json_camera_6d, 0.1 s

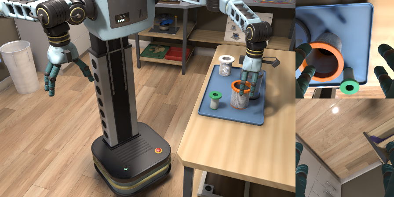R -245 -50 899, 4 82 57, 81 -36 46, 112, tips 19 -66 131, 19 66 131, -19 66 131, -19 -66 131. L 395 -49 1127, 4 82 57, -39 53 -75, 91, tips 19 54 131, 19 -54 131, -19 -54 131, -19 54 131. Base. Camera 752, -4 -82 -57
{"right": {"position": [-0.245, -0.050, 0.899], "rotation": [-0.584, -0.445, 0.679, 0.811, -0.363, 0.459], "gripper": 0.112, "thumb": [0.019, -0.066, 0.131], "index": [0.019, 0.066, 0.131], "middle": [-0.019, 0.066, 0.131], "ring": [-0.019, -0.066, 0.131]}, "left": {"position": [0.395, -0.049, 1.127], "rotation": [0.919, 0.191, -0.345, -0.392, 0.535, -0.749], "gripper": 0.091, "thumb": [0.019, 0.054, 0.131], "index": [0.019, -0.054, 0.131], "middle": [-0.019, -0.054, 0.131], "ring": [-0.019, 0.054, 0.131]}, "base": [0.000, 0.000, 0.000]}

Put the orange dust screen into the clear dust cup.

{"right": {"position": [-0.245, -0.050, 0.899], "rotation": [-0.584, -0.444, 0.680, 0.811, -0.362, 0.460], "gripper": 0.112, "thumb": [0.019, -0.066, 0.131], "index": [0.019, 0.066, 0.131], "middle": [-0.019, 0.066, 0.131], "ring": [-0.019, -0.066, 0.131]}, "left": {"position": [0.393, -0.060, 1.143], "rotation": [0.996, 0.016, -0.092, -0.085, 0.569, -0.818], "gripper": 0.092, "thumb": [0.019, 0.054, 0.131], "index": [0.019, -0.054, 0.131], "middle": [-0.019, -0.054, 0.131], "ring": [-0.019, 0.054, 0.131]}, "base": [0.000, 0.000, 0.000]}
